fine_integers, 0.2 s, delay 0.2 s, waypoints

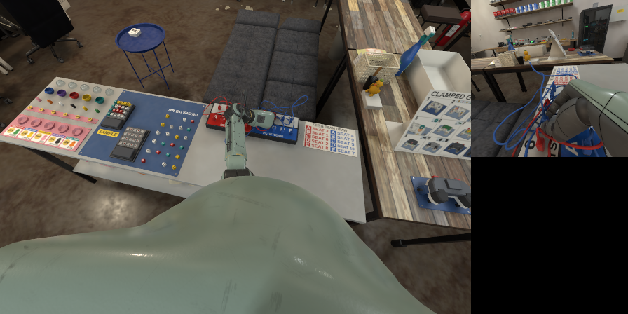R 775 2 56, 66 -7 -75, -10 -100 0, 0, tips 19 44 148, 21 70 150, 9 55 76, -14 53 68. Base. Camera 87 14 848, 46 11 -88, 23 -97 0
77470,242,5630,29000,-1429,10945,0,1936,4360,14821,2143,6952,15033,851,5451,7571,-1357,5265,6790,0,0,0

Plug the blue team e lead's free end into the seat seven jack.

77463,209,4976,28965,-1683,10868,0,2134,5053,14373,2344,6149,14483,801,5242,8327,-1358,5108,7145,4,0,4
